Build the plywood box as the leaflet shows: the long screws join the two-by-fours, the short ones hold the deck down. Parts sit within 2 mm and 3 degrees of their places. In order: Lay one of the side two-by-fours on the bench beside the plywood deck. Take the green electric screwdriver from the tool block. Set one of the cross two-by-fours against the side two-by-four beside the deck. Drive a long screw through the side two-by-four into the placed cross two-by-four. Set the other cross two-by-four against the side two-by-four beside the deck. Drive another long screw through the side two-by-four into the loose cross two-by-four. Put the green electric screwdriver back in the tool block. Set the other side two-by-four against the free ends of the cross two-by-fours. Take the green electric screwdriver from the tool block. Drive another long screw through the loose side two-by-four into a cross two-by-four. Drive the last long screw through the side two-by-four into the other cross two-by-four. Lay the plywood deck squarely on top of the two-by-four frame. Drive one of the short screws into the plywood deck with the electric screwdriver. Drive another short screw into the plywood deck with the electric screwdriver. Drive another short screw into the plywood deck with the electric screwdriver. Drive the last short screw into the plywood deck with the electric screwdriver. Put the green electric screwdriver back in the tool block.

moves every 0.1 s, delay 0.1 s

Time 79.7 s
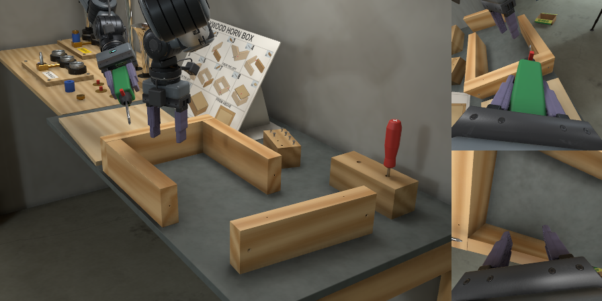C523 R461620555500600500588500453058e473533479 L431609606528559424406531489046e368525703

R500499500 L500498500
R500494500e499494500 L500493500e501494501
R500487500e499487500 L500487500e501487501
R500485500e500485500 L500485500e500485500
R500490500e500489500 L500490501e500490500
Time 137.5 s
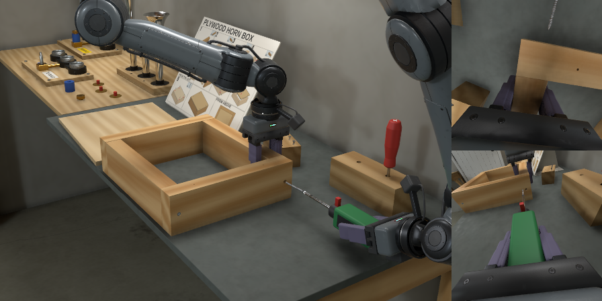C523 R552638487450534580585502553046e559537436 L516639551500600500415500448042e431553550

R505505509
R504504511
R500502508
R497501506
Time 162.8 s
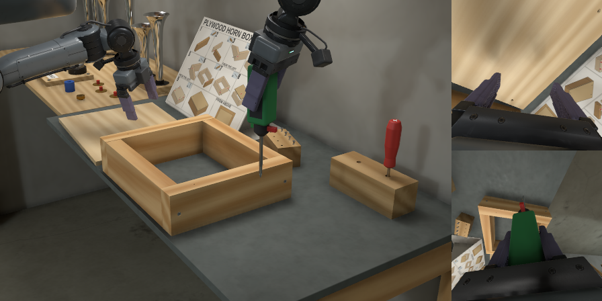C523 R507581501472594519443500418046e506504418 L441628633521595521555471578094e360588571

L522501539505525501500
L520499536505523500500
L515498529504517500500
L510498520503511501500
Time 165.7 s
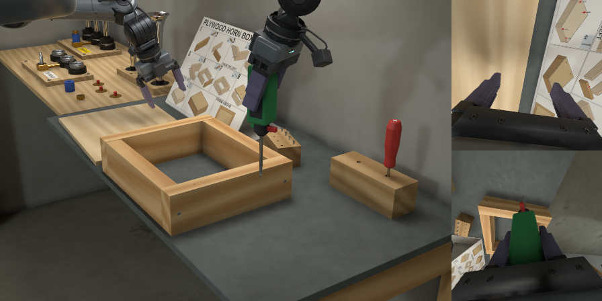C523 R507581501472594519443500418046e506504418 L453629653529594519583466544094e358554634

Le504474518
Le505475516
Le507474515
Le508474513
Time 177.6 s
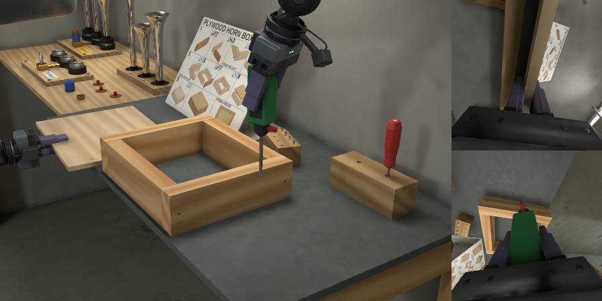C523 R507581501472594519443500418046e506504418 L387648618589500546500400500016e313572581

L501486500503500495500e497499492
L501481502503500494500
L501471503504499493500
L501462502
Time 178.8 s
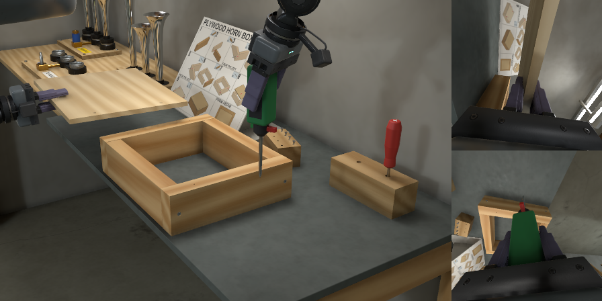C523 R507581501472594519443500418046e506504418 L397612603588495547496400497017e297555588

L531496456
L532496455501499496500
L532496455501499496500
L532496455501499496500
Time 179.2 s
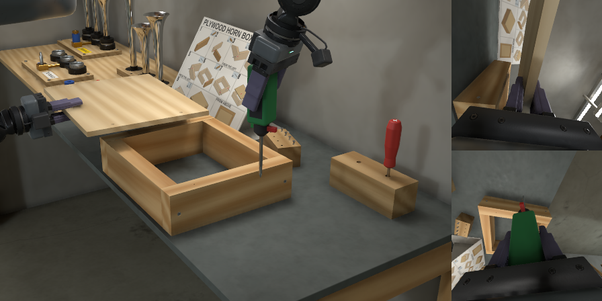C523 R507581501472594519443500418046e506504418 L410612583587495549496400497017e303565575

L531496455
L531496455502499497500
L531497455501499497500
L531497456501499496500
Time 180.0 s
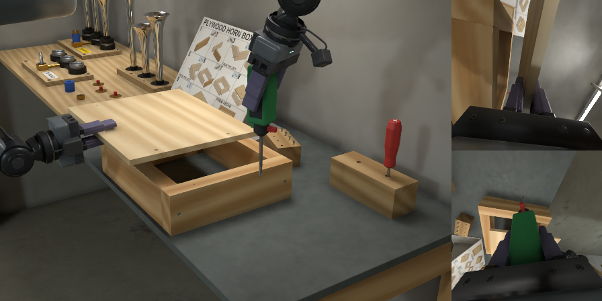C523 R507581501472594519443500418046e506504418 L437611543585494552496400497017e325577543

L514507481
L506511493
L502508499
hold
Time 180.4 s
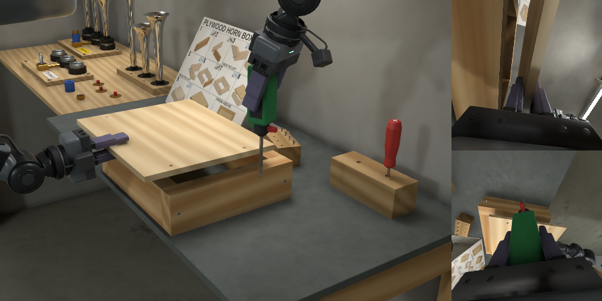C523 R507581501472594519443500418046e506504418 L441616535585495552496400497017e330578537

L500497501502499496500
L500497501
L500497500503500496500
hold
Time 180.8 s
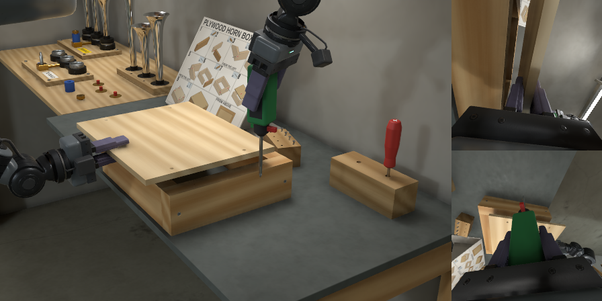C523 R507581501472594519443500418046e506504418 L441616535585494553495400497017e331578536

L501497501
hold
hold
L501496501
L501495501
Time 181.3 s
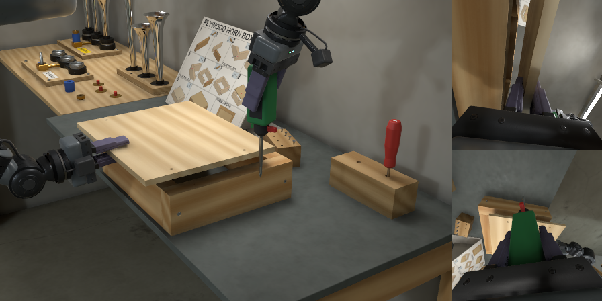C523 R507581501472594519443500418046e506504418 L442616535585493552495400496017e331578536

L501496501
hold
hold
hold
L501502501
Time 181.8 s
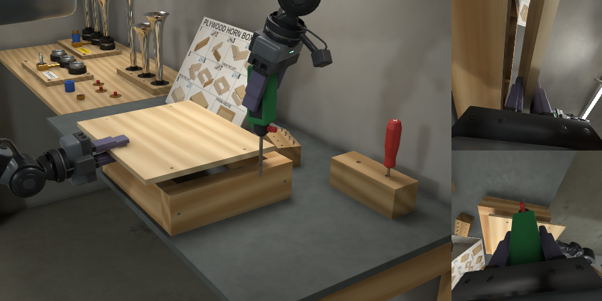C523 R507581501472594519443500418046e506504418 L442616535585493552495400496017e331578537

L501507501502500496500
L501509500
L501509500502501497500
L501509500
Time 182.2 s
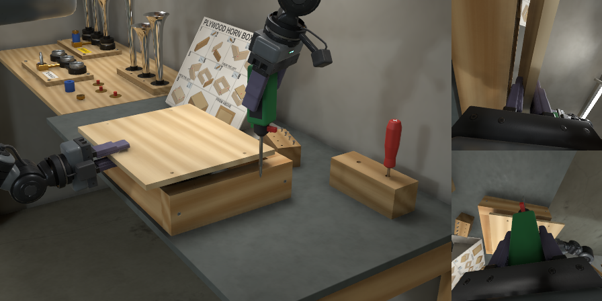C523 R507581501472594519443500418046e506504418 L442620535585493552494400496017e333578535

L501507501
L501504501501500498500
L501503501501500499500
L501502501501500499500
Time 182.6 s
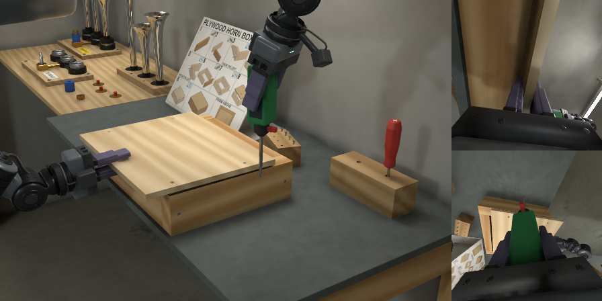C523 R507581501472594519443500418046e506504418 L442624535586494551495400497017e335578534

L501502501500500500500
hold
L500499500
hold
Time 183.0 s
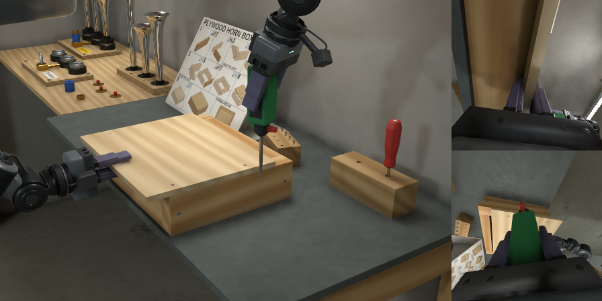C523 R507581501472594519443500418046e506504418 L442625535586496551496400498017e335578534

hold
L500501500499500502540
L500501500499500502540
L500500500500500499540
L500499500501500498540
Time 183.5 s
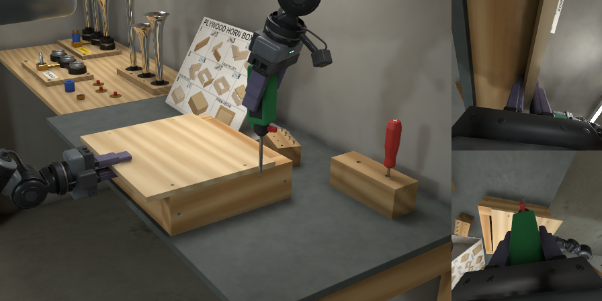C523 R507581501472594519443500418046e506504418 L442625535586499551499400500028e334578535

L500500500501500499540
L500500500501500500540
L500500500500500500538
hold
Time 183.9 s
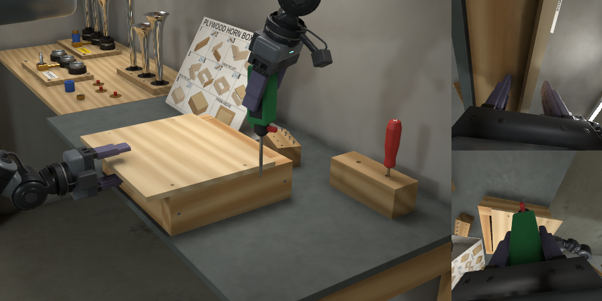C523 R507581501472594519443500418046e506504418 L442625535586498551498400499059e334578535

hold
hold
hold
hold
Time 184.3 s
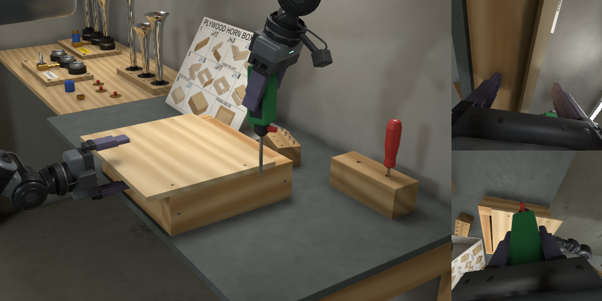C523 R507581501472594519443500418046e506504418 L442625535586498551498400499094e334578535

L496500498
L488500493
L479500487
L472500482
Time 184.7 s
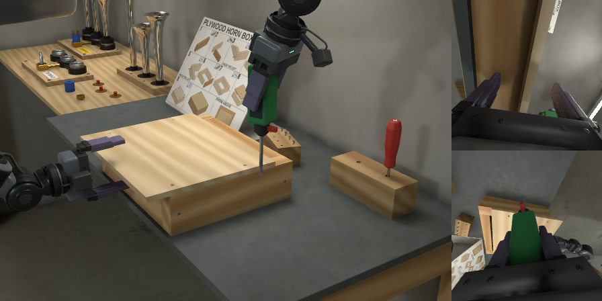C523 R507581501472594519443500418046e506504418 L437625532586498551498400499094e331576533

L474500483495500496500
L482500488484500490500
L490500494475500484500
L495501497469500481500
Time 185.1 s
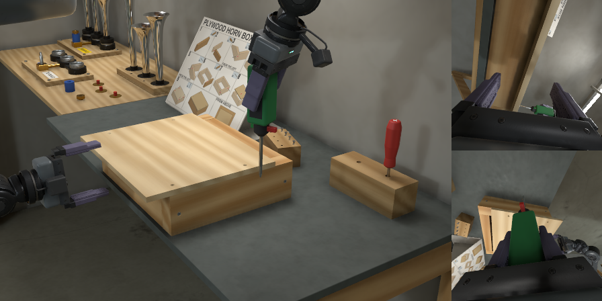C523 R507581501472594519443500418046e506504418 L428625527586497552484403521094e327572528

L498502498466500479500
L499501499465500479500
L499501499464501479500
L498501499465501478500e496494495
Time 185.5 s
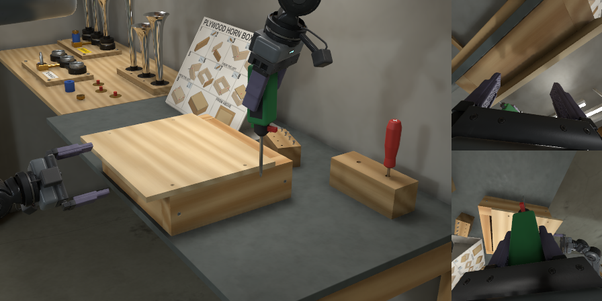C523 R507581501472594519443500418046e506504418 L427626526585499553459437566094e324568523

L498501499466500479500
L499501499468500481500
L499501499473500484500
L499501500481501488500
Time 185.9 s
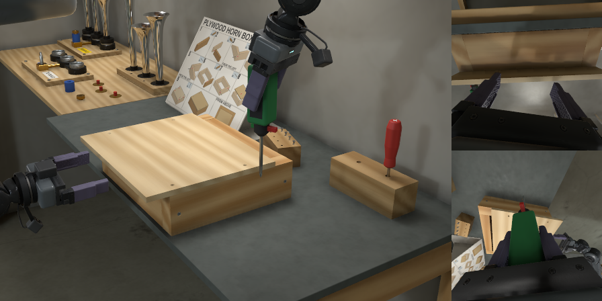C523 R507581501472594519443500418046e506504418 L427626526585500553447488584094e323565520

L499501500489501493500
hold
hold
L501500500500500500500
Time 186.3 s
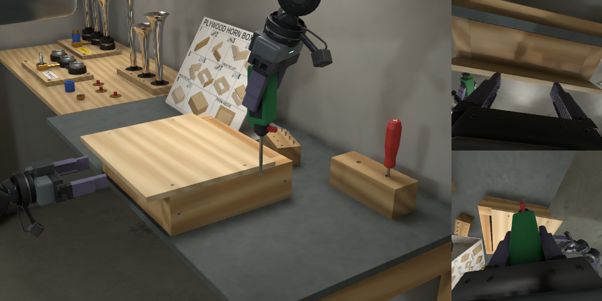C523 R507581501472594519443500418046e506504418 L426626526585500552448500585094e323564520

hold
L504500502
L511500507
L515500509
L512499508
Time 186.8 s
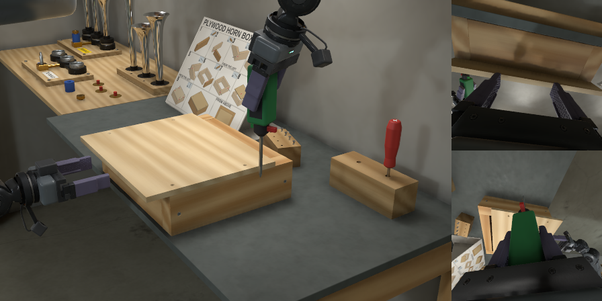C523 R507581501472594519443500418046e506504418 L429627528585500552448500585094e324566521

L508500505
L506500504
L507500505
L509500506
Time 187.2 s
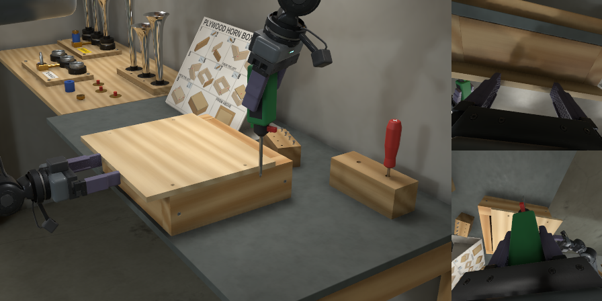C523 R507581501472594519443500418046e506504418 L433627530585500552448500585094e325567522

L509500507
L510500507
L510500507
L510500507
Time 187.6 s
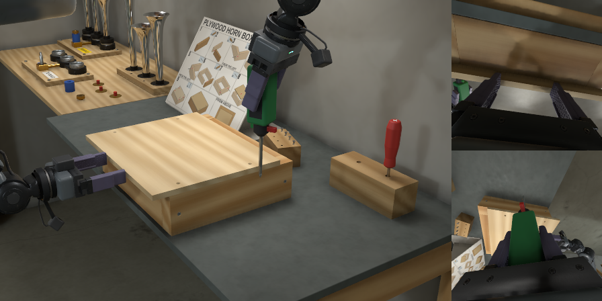C523 R507581501472594519443500418046e506504418 L436627532585500552448500585094e327569523

L509500506500499500500
L508500505
L507500505
L506500505
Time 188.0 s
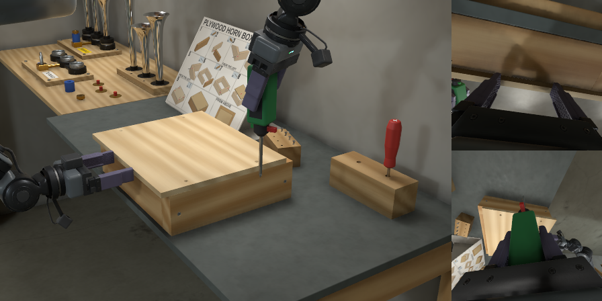C523 R507581501472594519443500418046e506504418 L439627534585500553447500585094e329570523

hold
hold
L502499501
hold
hold
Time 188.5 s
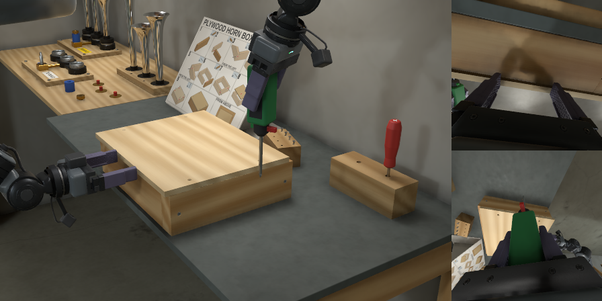C523 R507581501472594519443500418046e506504418 L440627535585500553447500585094e329570523

L500500500
hold
L502500501
L505500503
L506500504
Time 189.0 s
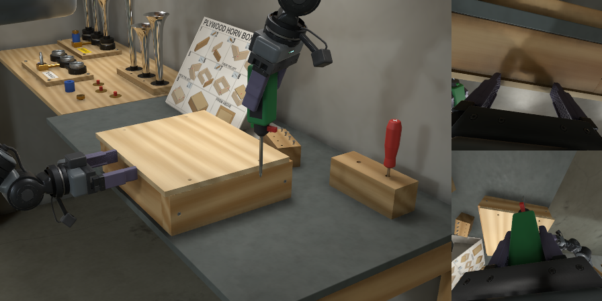C523 R507581501472594519443500418046e506504418 L440627535585500553447500585094e329570523

L506500504
L505500503
L504500502
hold
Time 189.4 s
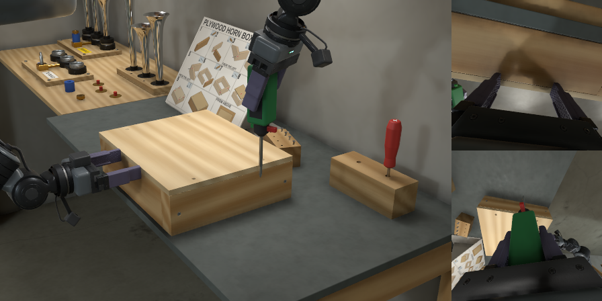C523 R507581501472594519443500418046e506504418 L442627536585500553447500585094e330571524

L502499501
L496499497
L488500492
L479501486
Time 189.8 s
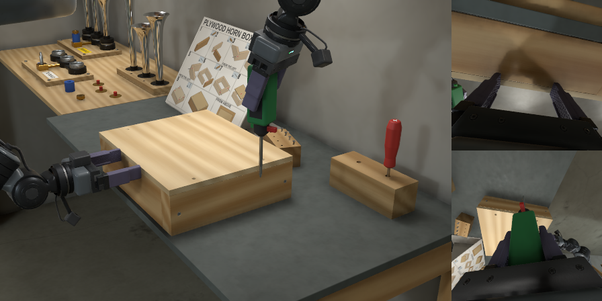C523 R508581501472594519443500418046e506504418 L441626536585500553447500585094e329570523

L475500484
L479500486
L486500490
L493500495
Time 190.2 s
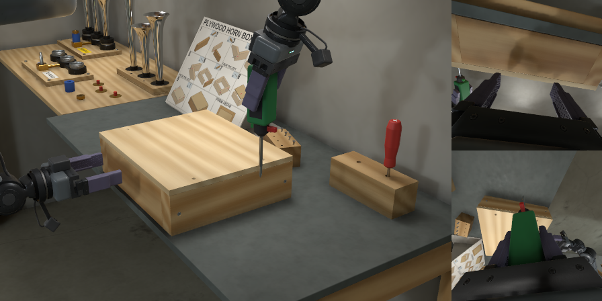C523 R507581501472594519443500418046e506504418 L431627529585500553447500585094e325566521

hold
hold
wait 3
L500501500
hold
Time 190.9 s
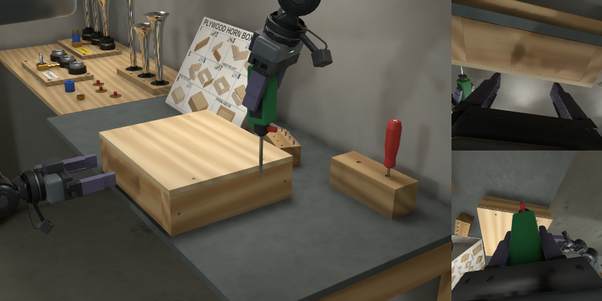C523 R507581501472594519443500418046e506504418 L430627529585500553447500585094e324566520

L500501500
hold
L500500500
hold
L500498500499502502500
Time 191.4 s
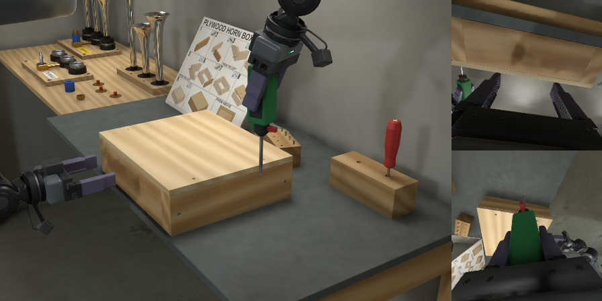C523 R507581501472594519443500418046e506504418 L430627529585500553447500585094e325566520

L501495501498506505500
L501492504498511509500
L502488505497515513500
L503485507495518516500
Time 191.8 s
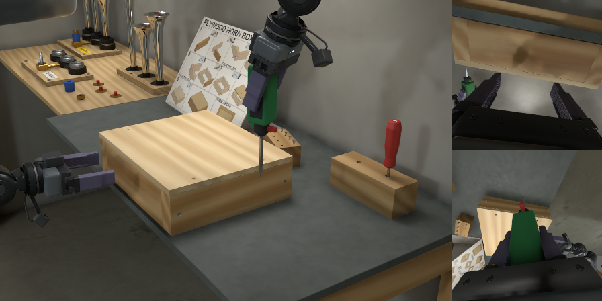C523 R507581501472594519443500418046e506504418 L431624530590510542458497591094e313565532

L504484509495519517500
L506484515496519517500
L508484521495519518500
L511485529496517519500
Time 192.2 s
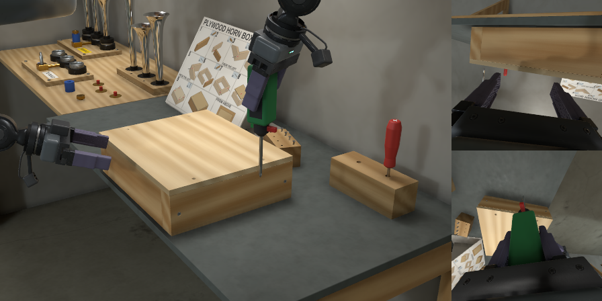C523 R507581501472594519443500418046e506504418 L433617535592537514486497599094e302564552

L514486538497515519500e506512550
L515489543498512517500
L516492547500509515500
L515495544501507513500
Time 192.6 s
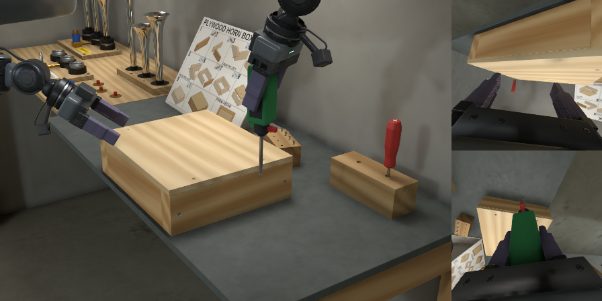C523 R507581501472594519443500418046e506504418 L439611552580560494508499600094e308570575

L513498539502507512500
L511500535503508512500e539503567
L510501532504510512500e548497573
L508503531505511513500e554493564
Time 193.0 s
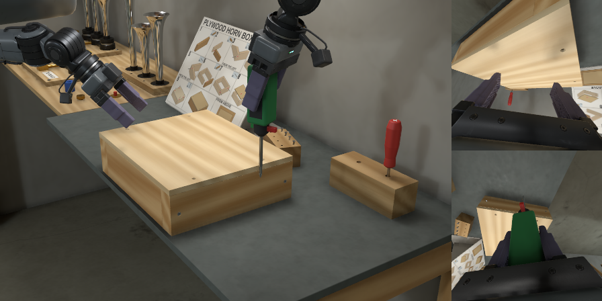C523 R507581501472594519443500418046e506504418 L445610569567574489520497598094e325571603

L505506529506512514500e556494547
L503508527507515515500e558493537
L502509525507519516500e560485538
L501509523508520517500e558477537
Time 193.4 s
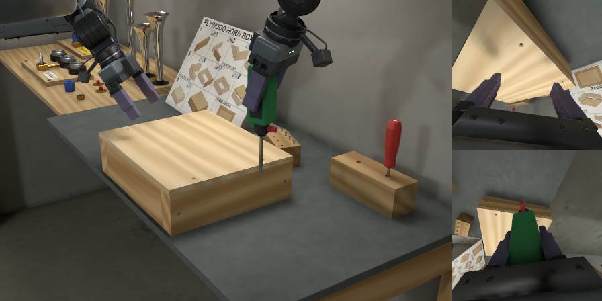C523 R507581501472594519443500418046e506504418 L447612582548587487540492591094e349567622

L500510521509520517500e555471533
L499510518509520516500e552462532
L498509518509520516500e551454531
L499510520509519515500e548456522
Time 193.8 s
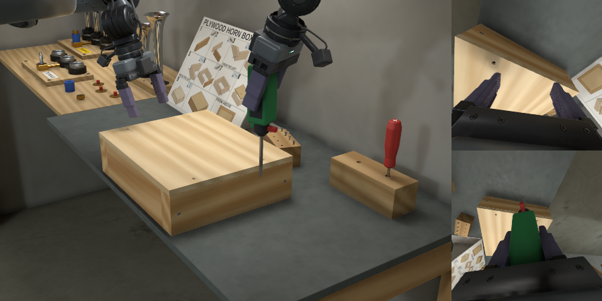C523 R507581501472594519443500418046e506504418 L447616592522597489567493574094e372551636

L500512519509518514500e544463512
L500517513507514511500e534476504
L500522508504509507500e523488499
L500523503502504504500e514495498
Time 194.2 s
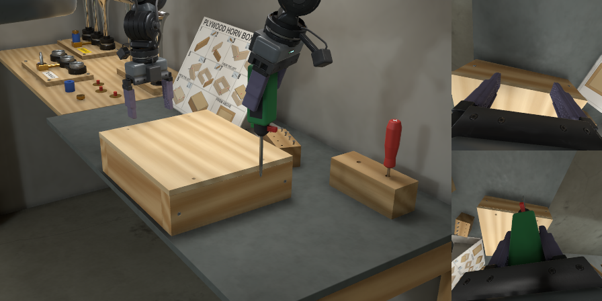C523 R507581501472594519443500418046e506504418 L447623599502600498584499555094e387539638

L501519501e509496499
L502511499e505497500
hold
hold
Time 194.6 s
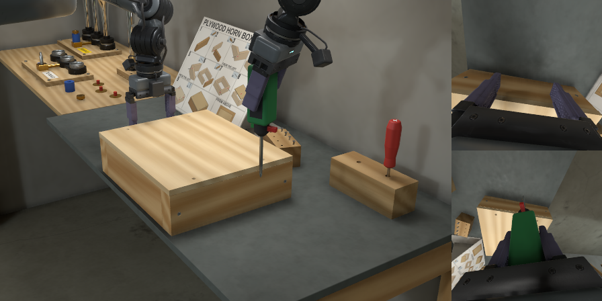C523 R507581501472594519443500418046e506504418 L447630600500600500585501553094e390538638

hold
L501500497500501500500
L502500494e506496499
L503500494e508493500
L504499495e508493500
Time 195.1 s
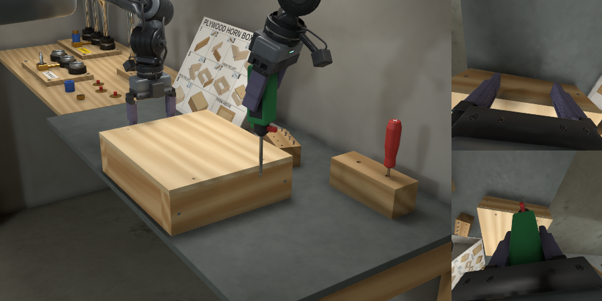C523 R507581501472594519443500418046e506504418 L448630598500600500585501552094e392537638

L502499496e506494500
L501500497e505494500
hold
L501500499
